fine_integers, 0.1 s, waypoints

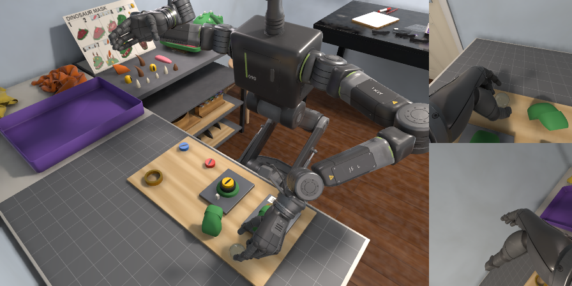R 511 -153 435, 77 63 -10, 63 -77 -1, 96, tips 15 -12 123, 21 106 124, 4 106 125, -13 107 122, -28 104 102. L 623 306 60, 31 -55 -78, -87 -49 1, 36, tips 15 -11 124, 15 -82 125, 6 -43 74, -10 -41 66, -21 -39 59. Base. Camera 934 515 733, -55 -50 -67, -66 75 -2
51052,-15312,43514,-19300,-6818,-17322,9600,1494,-1202,12307,2112,10564,12424,394,10632,12533,-1255,10667,12163,-2816,10435,10223,62322,30576,5984,23160,-13430,8147,3635,1485,-1133,12425,1528,-8192,12517,628,-4345,7409,-980,-4069,6636,-2095,-3936,5920,0,0,0

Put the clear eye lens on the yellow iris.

51109,-15369,43485,-19292,-6814,-17330,9600,1492,-1200,12307,2112,10562,12425,393,10631,12533,-1256,10665,12164,-2816,10434,10224,62406,30659,3032,23160,-13432,8136,3584,1484,-1143,12427,1532,-8196,12515,629,-4335,7407,-985,-4066,6503,-2142,-3934,5851,24,37,-4
